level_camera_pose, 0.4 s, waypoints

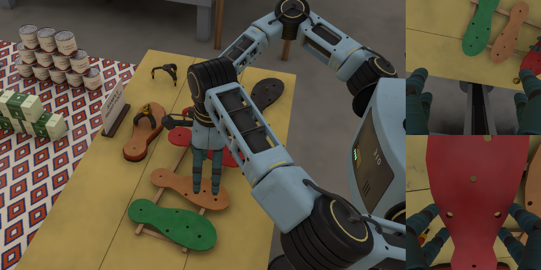R 26 882 790, 0 100 0, -36 0 -93, 85, tips 19 -50 131, 19 51 132, -19 41 132, -19 -40 132. L 25 636 513, 0 100 0, 7 0 100, 112, tips 19 66 131, 19 -66 131, -19 -66 131, -19 66 131. Base. Camera 957, 2 73 68, 100 -2 0
R507721447500600500464500407085t500500500i500500500m500500500r500500500 L506659378500600500507500600112t500500500i500500500m500500500r500500500 B500500500

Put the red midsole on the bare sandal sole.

R511713452500600500464500407070t500521500i500467498m500471495r500529495
